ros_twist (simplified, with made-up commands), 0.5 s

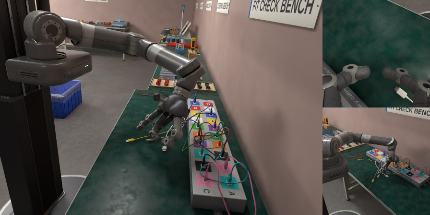R 537 -83 834, -24 -48 -84, -69 70 -20, 22, tips 0 -24 158, 30 124 157, 0 22 160, -30 123 158. Base. Camera 689 -799 1280, -20 90 -39, 97 24 6

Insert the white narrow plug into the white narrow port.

twist: {linear: {x: -0.012, y: 0.053, z: 0.072}, angular: {x: 0.04, y: 0.15, z: -0.10}}
gripper: {position: 0.023}
thumb: {thumb_x: 0.000, thumb_y: 0.000, thumb_z: 0.000}
index: {index_x: 0.000, index_y: 0.000, index_z: 0.000}
middle: {middle_x: 0.000, middle_y: 0.000, middle_z: 0.000}
ring: {ring_x: 0.000, ring_y: 0.000, ring_z: 0.000}
cmd_vel: {linear: {x: 0.000, y: 0.000}, angular: {z: 0.000}}
